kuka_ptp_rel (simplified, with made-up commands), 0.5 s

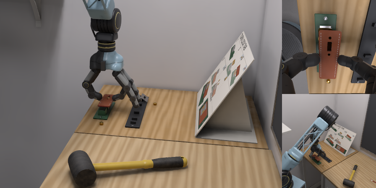R joints 26 47 49 118 121 -42 -99, 627 117 45, 3 -1 -100, 94 -33 3, 34, tips 0 -30 158, 30 105 171, 0 27 160, -30 105 171. Torso joints 591. Camera 405 -1407 604, 21 92 -33, 98 -20 4

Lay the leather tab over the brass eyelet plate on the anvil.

PTP_REL {A1 -0.85, A2 -0.07, A3 -0.18, A4 0.61, A5 -0.46, A6 0.42, A7 1.42}
GRIP(18.7)
